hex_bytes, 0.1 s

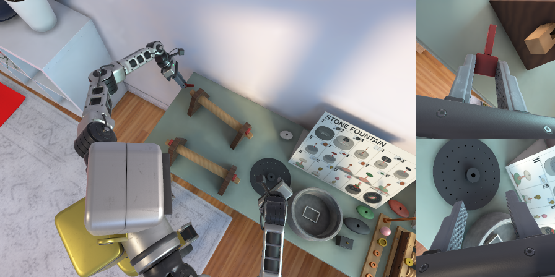R 271 935 163, 26 82 51, 64 -54 54, 48. L -89 1073 678, 54 78 -31, 1 -38 -93, 25. Base. Camera 1141, 3 94 35, 100 -3 0

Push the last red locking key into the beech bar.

8008008008008008009057FC8317D87D180A6B4FFF800800800
